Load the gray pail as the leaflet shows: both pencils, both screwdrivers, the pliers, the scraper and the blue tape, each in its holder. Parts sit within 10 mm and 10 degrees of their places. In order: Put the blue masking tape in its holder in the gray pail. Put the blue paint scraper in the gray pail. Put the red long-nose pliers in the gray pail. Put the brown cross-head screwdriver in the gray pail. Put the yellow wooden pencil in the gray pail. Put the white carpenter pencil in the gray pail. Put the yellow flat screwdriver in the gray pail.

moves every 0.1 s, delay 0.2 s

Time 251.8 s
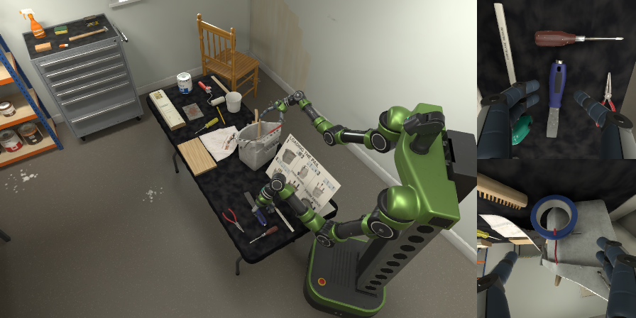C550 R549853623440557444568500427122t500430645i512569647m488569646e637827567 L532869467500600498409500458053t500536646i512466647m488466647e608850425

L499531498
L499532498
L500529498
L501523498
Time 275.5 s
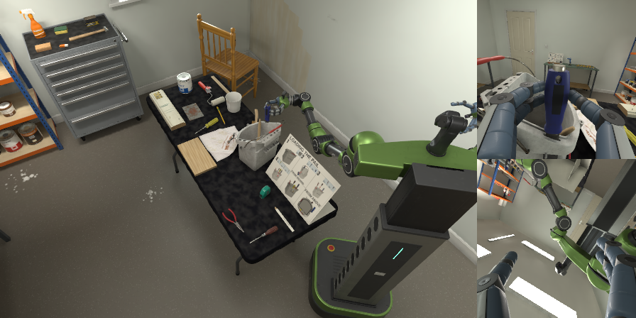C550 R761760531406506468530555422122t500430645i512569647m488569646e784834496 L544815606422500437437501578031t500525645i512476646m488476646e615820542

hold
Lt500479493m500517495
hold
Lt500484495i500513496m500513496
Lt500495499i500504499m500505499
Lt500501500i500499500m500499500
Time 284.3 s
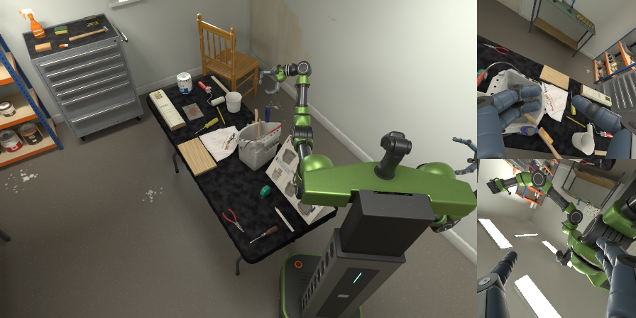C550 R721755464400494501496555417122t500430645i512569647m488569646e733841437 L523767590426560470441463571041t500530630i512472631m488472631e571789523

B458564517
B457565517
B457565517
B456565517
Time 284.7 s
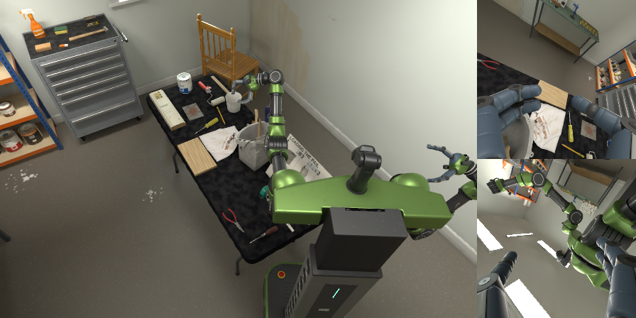C550 R691755454400495496500555417122t500430645i512569647m488569646e704841427 L486767570428560467437463568041t500530630i512472631m488472631e538789505

B457564517
B458564517
B459563517
B460561516
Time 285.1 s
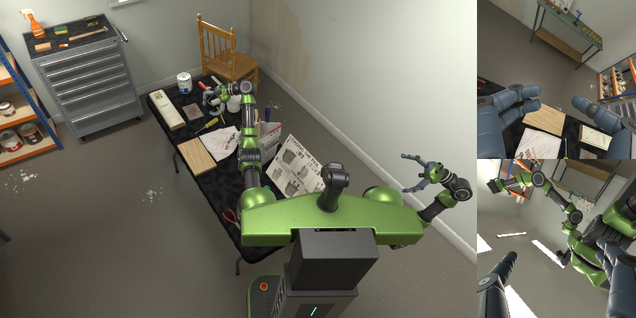C550 R661755441401495491504555417122t500430645i512569647m488569646e675841415 L451767547429560463434462565041t500530630i512472631m488472631e506789485

B461558515
B463555514
B465552514
B467550513
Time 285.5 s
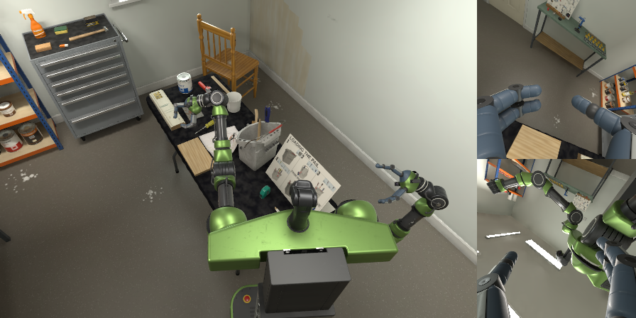C550 R634755428401495487508555417122t500430645i512569647m488569646e649841403 L420767525431560460431463562041t500530630i512472631m488472631e477789465

B469547513
B472543511
B475538510
B478534509
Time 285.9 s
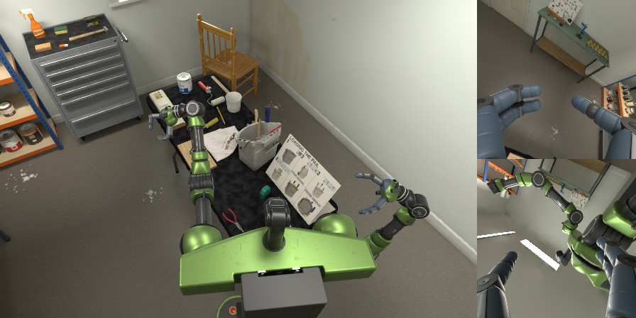C550 R613755417402495483511555417122t500430645i512569647m488569646e629841393 L395767506433560458429463560041t500530630i512472631m488472631e455789449

B481530508
B484525507
B487520505
B490515504
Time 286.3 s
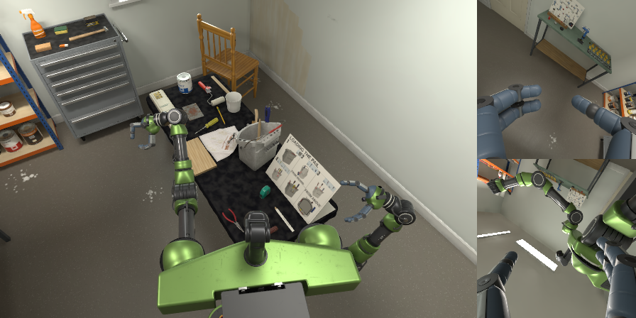C550 R599755410402495481513555418122t500430645i512569647m488569646e616841386 L380767493433560456428463558041t500530630i512472631m488472631e441789437

B493510502
B497505501
B500503498
B501506491
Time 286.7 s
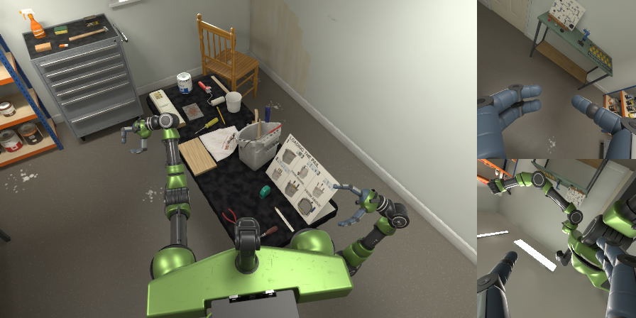C550 R594755407402495480513555418122t500430645i512569647m488569646e611841383 L374767488434560456427463557041t500530630i512472631m488472631e436789433

B502512482
B504519472
B506525464
B507530455
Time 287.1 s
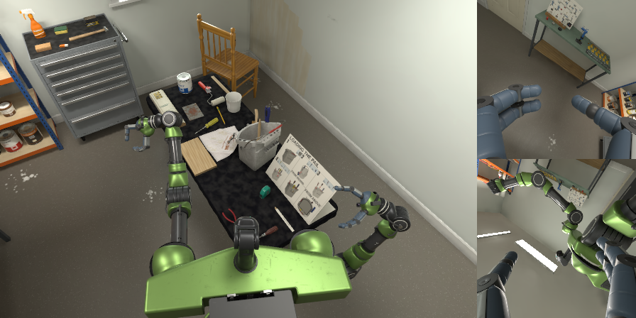C550 R595755403401494485509555417122t500430645i512569647m488569646e609841378 L378766495432560459430462561041t500530630i512472631m488472631e436789437

B508535448
B510539440
B511543434
B513547428
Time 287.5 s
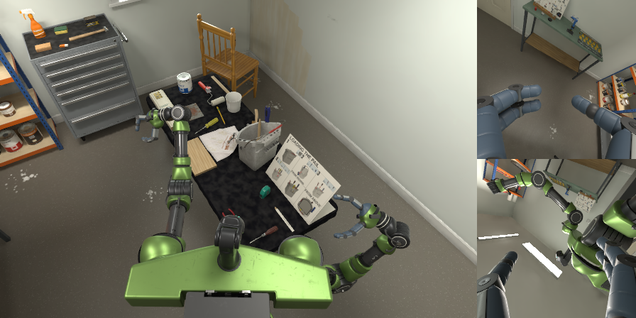C550 R589755392400495499498555417122t500430645i512569647m488569646e601841365 L389767514427560469439463570041t500530630i512472631m488472631e438789448

B514551424
B515553420
B515554416
B515556414
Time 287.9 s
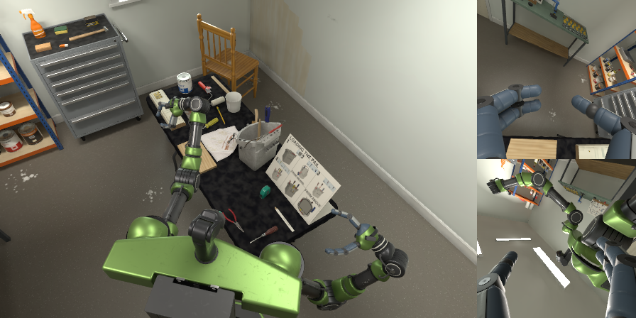C550 R580755376402495521480555419122t500430645i512569647m488569646e586841348 L410767539422560485456463582041t500530630i512472631m488472631e444789464

B516557413
B516557413
B516556414
B515555416
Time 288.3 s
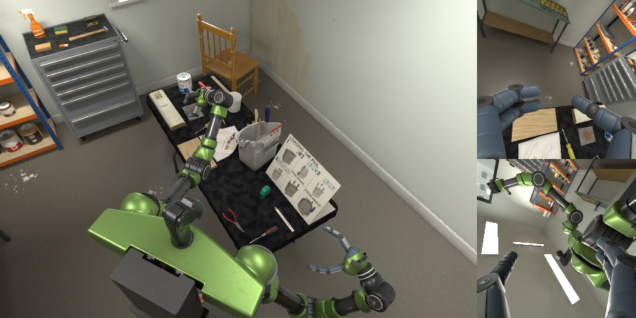C550 R565755361410495544460555427122t500430645i512569647m488569646e564841332 L440767560420560505477462590041t500530630i512472631m488472631e455789479

B515554418
B514551422
B513548426
B511544432
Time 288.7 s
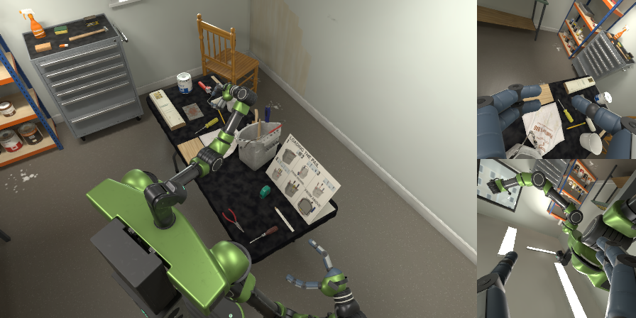C550 R548755351423495564444555438122t500430645i512569647m488569646e540841323 L473767574424560523499463593041t500530630i512472631m488472631e469789492

B510541438
B509536446
B508531453
B506526461
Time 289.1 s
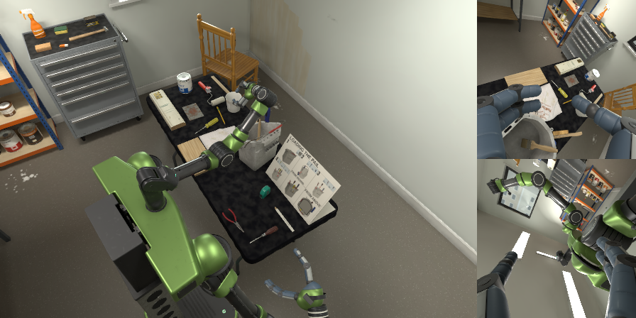C550 R534755346436495577434555449122t500430645i512569647m488569646e521841320 L500767579429560537516463591041t500530630i512472631m488472631e481789499

B504520469
B503514478
B502508487
hold
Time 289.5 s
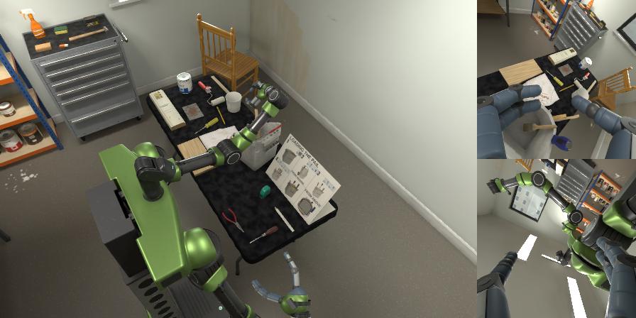C550 R526755345444495582430555455122t500430645i512569647m488569646e511841320 L515767580433560543524463590041t500530630i512472631m488472631e488789501

hold
hold
hold
hold
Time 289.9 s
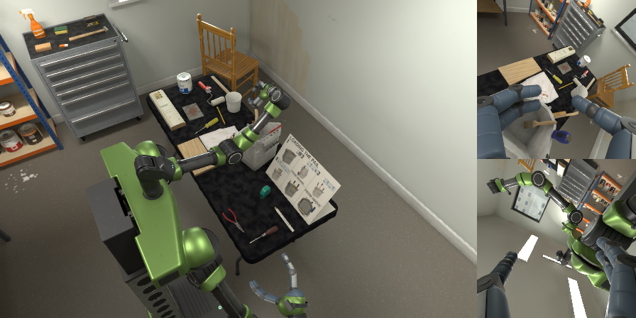C550 R526755344444494583429555456122t500430645i512569647m488569646e510841320 L516767579433560544525463589041t500530630i512472631m488472631e488789501

hold
L505506495500502498500
L513514488501504497500
L521524478502505495500
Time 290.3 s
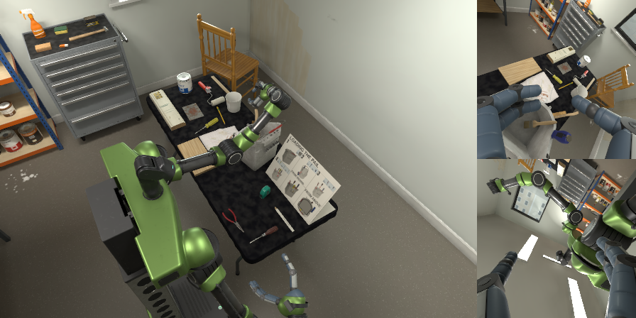C550 R526755344444495583429555456122t500430645i512569647m488569646e510841320 L516767579434561544525462589041t500530630i512472631m488472631e488789501

L523531471504505494500
L517539464506503494500
L507543460507499494500
L489544460509494496500
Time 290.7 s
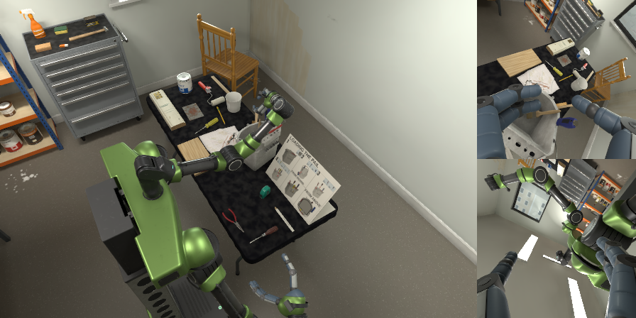C550 R526755344444495583429555456122t500430645i512569647m488569646e510841320 L524777570440562550528457586041t500530630i512472631m488472631e489798494

L474542462509490497500
L461539465509487499500
L455536467507486499500
L453535468504486499500
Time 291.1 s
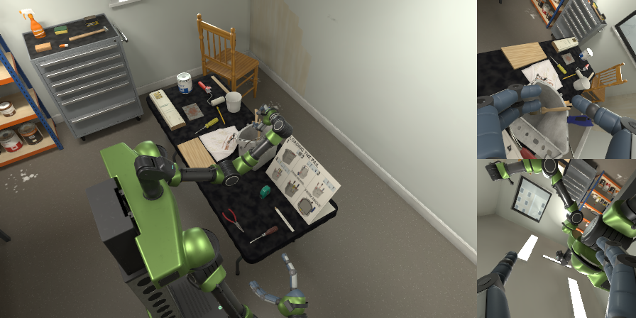C550 R526755344444495583429555456122t500430645i512569647m488569646e510841320 L519792557439560552518447583041t500530630i512472631m488472631e484817485

L454536468502488499500
L458539467498491499500
L463543466495495498500
L471546465491500497500
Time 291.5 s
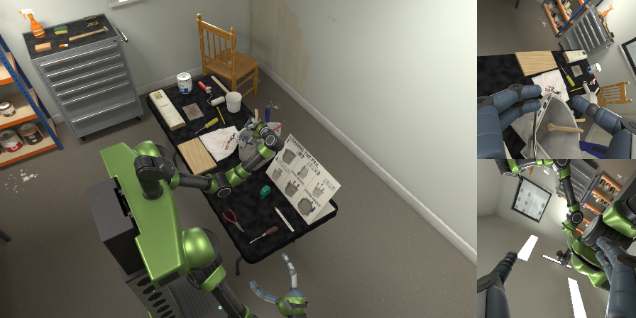C550 R526755344444495583429555456122t500430645i512569647m488569646e510841320 L503804545433559545506444582041t500530630i512472631m488472631e474831479

L478549465488505496500
L487549466486510495500
L494547467485514495500
L501543469485516495500
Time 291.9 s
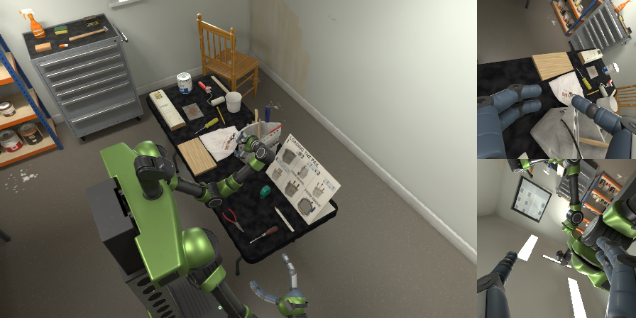C550 R526755344444495583429555456122t500430645i512569647m488569646e510841320 L496821533437567541508454588041t500530630i512472631m488472631e463843471

L505539469485517495500
L507536470485517495500
L508534469486518495500
L509532468486518496500
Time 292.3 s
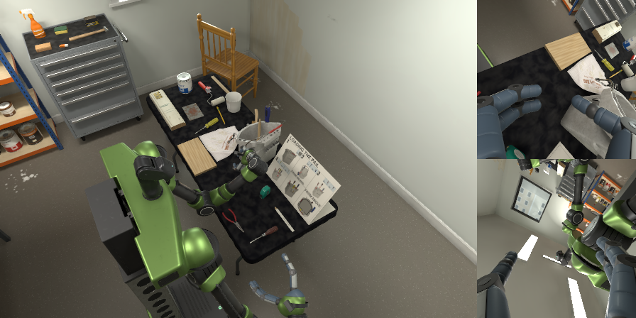C550 R526755344444495583429555456122t500430645i512569647m488569646e510841320 L497836522450577539523468592041t500530630i512472631m488472631e454849465

L509531466486518495500
L509529465486518495500
L508529463487518495500
L507528461487518495500
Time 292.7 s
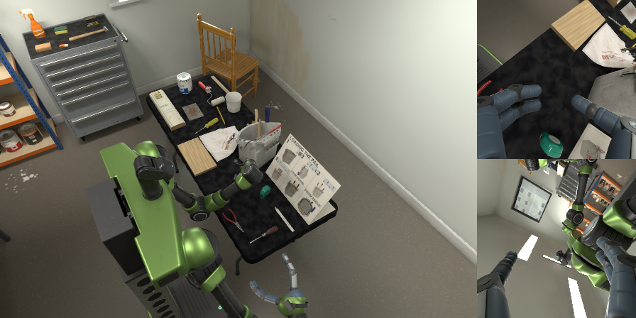C550 R526755344444495583429555456122t500430645i512569647m488569646e510841320 L501847510462585536542481589041t500530630i512472631m488472631e447853460

L506527459487518494500
L505526457486518494500
L503525455486518493500
L499525452485517493500
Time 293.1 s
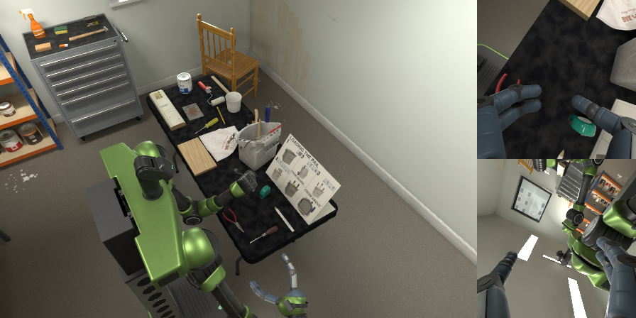C550 R526755344444495583429555456122t500430645i512569647m488569646e510841320 L504857496475592529560491580041t500530630i512472631m488472631e438857457

L495524450485516493500
L490524448484515493500
L485523448485513492500
L480521454486509492500
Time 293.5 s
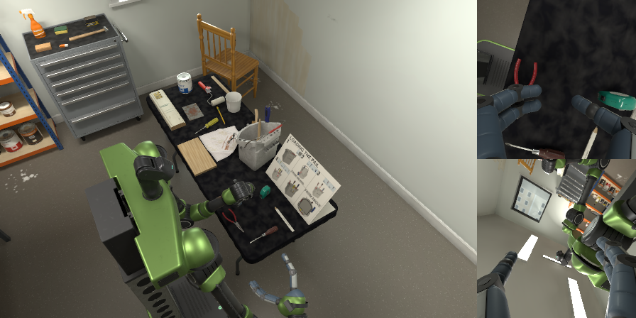C550 R526755344444495583429555456122t500430645i512569647m488569646e510841320 L504866479487598517574498567041t500530630i512472631m488472631e427859454

L477518462488505492500
L478513473491502493500
L482509482494500495500
L488505491496499497500
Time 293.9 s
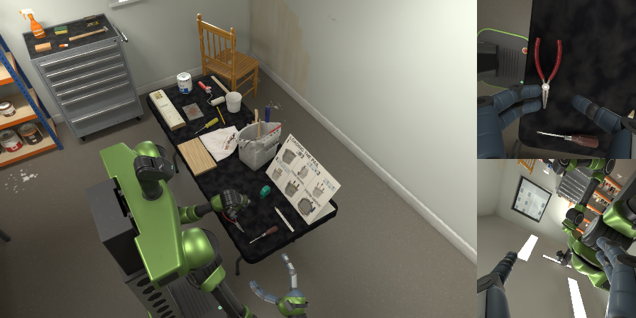C550 R525755344444495583429555456122t500430645i512569647m488569646e510841320 L498872464497600503579500561041t500530630i512472631m488472631e411861453

hold
hold
hold
hold
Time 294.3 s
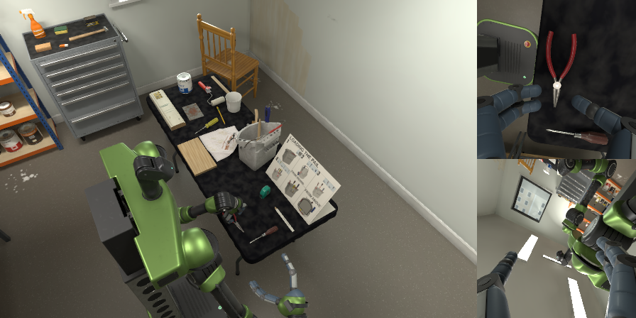C550 R526755344444495583429555456122t500430645i512569647m488569646e510841320 L495874461500600500579500562041t500530630i512472631m488472631e406861453

hold
hold
L500500500
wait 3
L499510500
